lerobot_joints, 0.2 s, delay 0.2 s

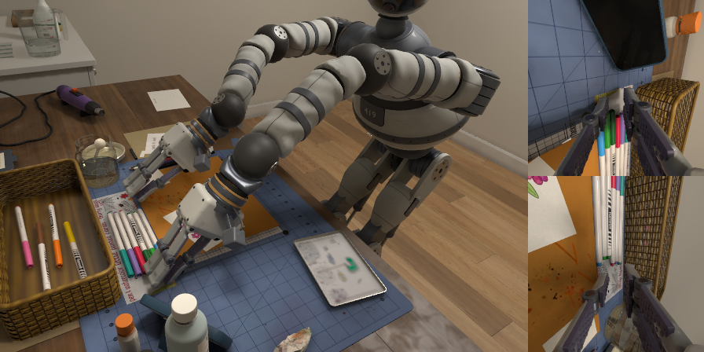R joints 126 -12 53 42 67 44 -9, 722 36 43, 83 0 -56, 56 0 83, 21. L joints 136 -9 -31 48 59 -29 -124, 743 247 29, 67 0 -74, 74 0 67, 20. Torso joints 339. Camera 844 672 497, -45 -70 -56, -86 51 6
{"right_j1.pos": 126.5, "right_j2.pos": -12.4, "right_j3.pos": 52.9, "right_j4.pos": 42.5, "right_j5.pos": 66.9, "right_j6.pos": 43.8, "right_j7.pos": -9.3, "right_grip.pos": 17, "left_j1.pos": 135.7, "left_j2.pos": -9.1, "left_j3.pos": -31.1, "left_j4.pos": 47.8, "left_j5.pos": 59.4, "left_j6.pos": -29.2, "left_j7.pos": -124.4, "left_grip.pos": 17, "t1.pos": 339.2}

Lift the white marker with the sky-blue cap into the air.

{"right_j1.pos": 126.0, "right_j2.pos": -12.8, "right_j3.pos": 52.9, "right_j4.pos": 41.4, "right_j5.pos": 67.1, "right_j6.pos": 43.6, "right_j7.pos": -10.0, "right_grip.pos": 17, "left_j1.pos": 136.9, "left_j2.pos": -9.4, "left_j3.pos": -30.1, "left_j4.pos": 50.0, "left_j5.pos": 59.9, "left_j6.pos": -28.3, "left_j7.pos": -125.9, "left_grip.pos": 17, "t1.pos": 339.2}
